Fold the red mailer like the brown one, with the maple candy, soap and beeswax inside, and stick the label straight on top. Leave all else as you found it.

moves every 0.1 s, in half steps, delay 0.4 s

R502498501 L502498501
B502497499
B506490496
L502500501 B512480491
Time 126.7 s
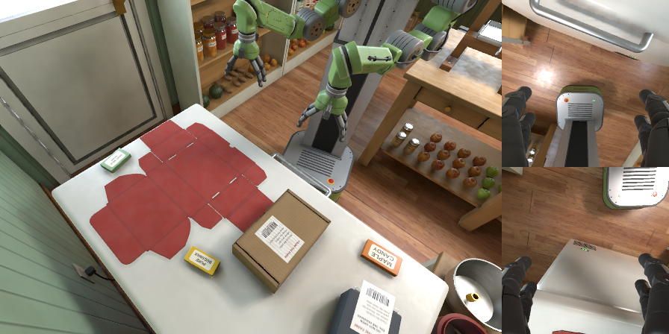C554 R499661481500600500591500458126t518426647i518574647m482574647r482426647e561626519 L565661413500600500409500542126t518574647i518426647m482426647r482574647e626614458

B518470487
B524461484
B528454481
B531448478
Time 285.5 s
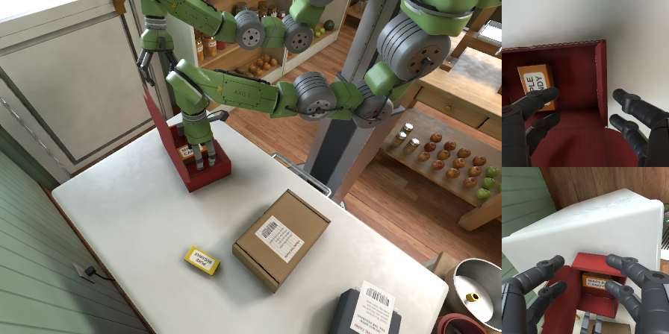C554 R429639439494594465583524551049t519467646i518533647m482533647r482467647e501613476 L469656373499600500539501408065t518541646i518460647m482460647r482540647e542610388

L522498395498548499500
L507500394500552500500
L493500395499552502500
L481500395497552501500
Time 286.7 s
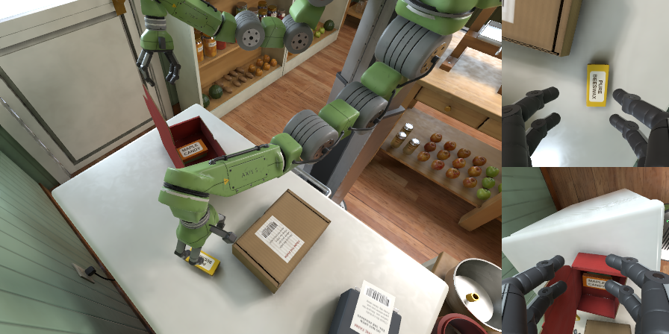C554 R429639439494594465583524551049t519467646i518533647m482533647r482467647e501614476 L475663310502600501453502412065t518541646i518460647m482460647r482540647e537612356

L501498503499500502500
hold
L498516499t500495500i500505500m500505500r500495500
L493548496499496502500t500496500m500506500
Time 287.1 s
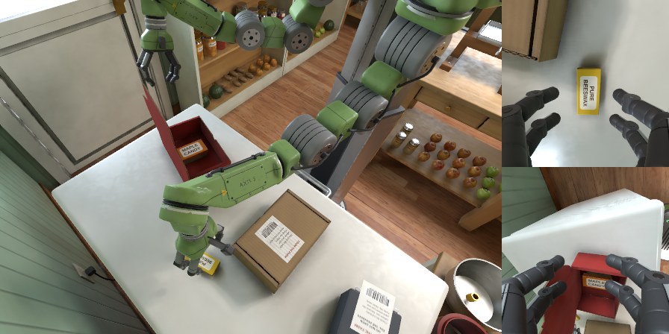C554 R429639439494594465583524551049t519467646i518533647m482533647r482467647e501614476 L475667307501600500453500412065t518541646i518460647m482460647r482540647e536613354

L493560496t500498500i500502500m500502500r500498500
L497546498t500498500i500502500m500502500r500498500
L500530500t500494499i500508499m500508499r500492499
L502528504t500498500i500503500m500503500r500497500
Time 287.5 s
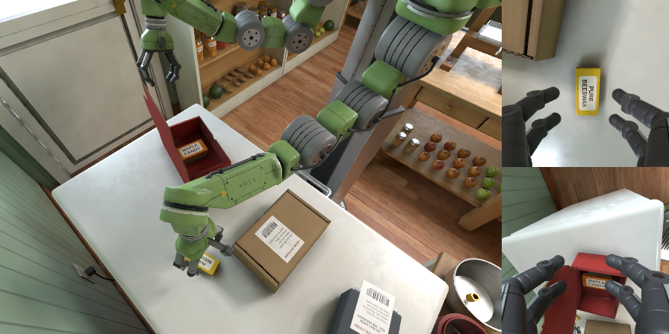C554 R429639439494594465583524551049t519467646i518533647m482533647r482467647e501613476 L474670307500600500453500412061t518539647i518462647m482462647r482538647e536614354

L505520503i500499500m500499500r500501500
L503508502
Lt500501500
hold
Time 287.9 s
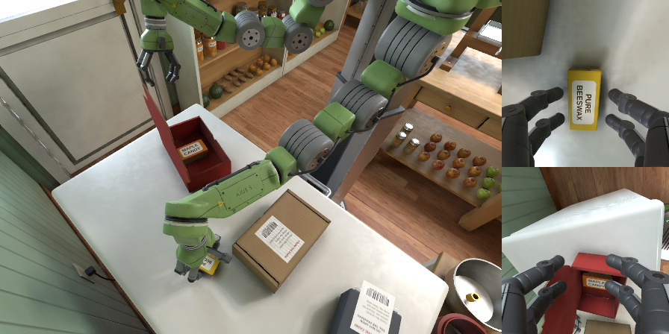C554 R429639439494594465583524551049t519467646i518533647m482533647r482467647e501614476 L473680306500600500454500411051t518534646i518467646m482467646r482533646e535616353

hold
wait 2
L503496502
hold
hold
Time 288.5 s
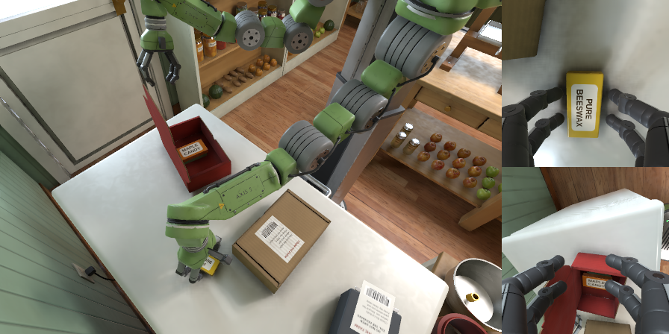C554 R429639439494594465583524551049t519467646i518533647m482533647r482467647e501614476 L473682306499600500454499411055t518535646i518465647m482465646r482536647e535617353

hold
L505498503t500495500i500505500m500505500r500495500
L505498503503500499500
Lt500495500i500505500m500505500r500495500
L503498502500500500500t500495500i500505500m500505500r500495500
Lt500495500i500505500m500505500r500495500
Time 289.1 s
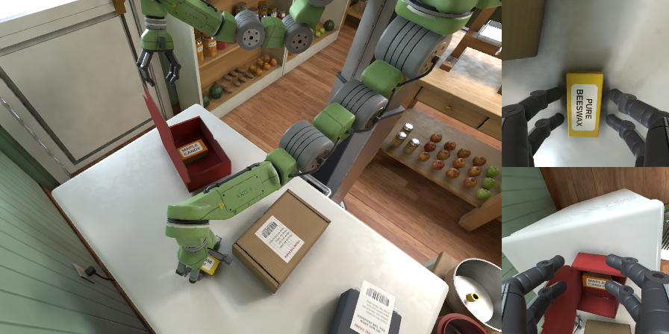C554 R429639439494594465583524551049t519467646i518533647m482533647r482467647e501614476 L473682306499600500454499411055t518535646i518465647m482465646r482535647e535617353

Lt500495500i500505500m500505500r500495500
Lt500501500i500501500m500501500r500495500
Lt500498499i500504499m500504499r500496499
Lt500493498i500510497m500510497r500491497
